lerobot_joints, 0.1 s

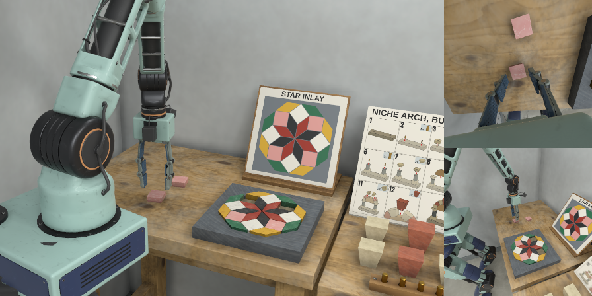R joints -3 32 23 118 -22 34 18, 422 155 58, -1 -1 -100, 39 -92 0, 55. Torso joints 328. Base. Camera -520 -667 652, 78 51 -37, 55 -83 2
{"j1.pos": -2.6, "j2.pos": 32.1, "j3.pos": 22.7, "j4.pos": 118.1, "j5.pos": -21.7, "j6.pos": 34.2, "j7.pos": 17.5, "grip.pos": 40, "t1.pos": 328.5, "forward.pos": 0.0, "left.pos": 0.0, "turn_left.pos": 0.0}

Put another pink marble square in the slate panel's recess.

{"j1.pos": -2.9, "j2.pos": 32.7, "j3.pos": 22.3, "j4.pos": 118.2, "j5.pos": -22.0, "j6.pos": 33.4, "j7.pos": 17.8, "grip.pos": 40, "t1.pos": 328.5, "forward.pos": -0.1, "left.pos": -0.2, "turn_left.pos": 0.0}
